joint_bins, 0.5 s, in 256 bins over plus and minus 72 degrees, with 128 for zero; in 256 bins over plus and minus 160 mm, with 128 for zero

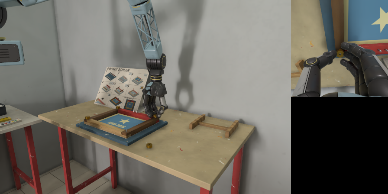R joints 25 68 30 93 128 -34 108, 751 -40 68, -1 3 -100, -26 96 3, 19, tips 0 -20 175, 30 12 176, 0 22 178, -30 14 176. Torso joints 777. Camera 169 -948 433, 48 84 -25, 86 -50 -2

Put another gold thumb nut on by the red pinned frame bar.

118 123 113 130 147 139 184 7 128 126 129 128 128 129 128 129 129 128 129 129 128
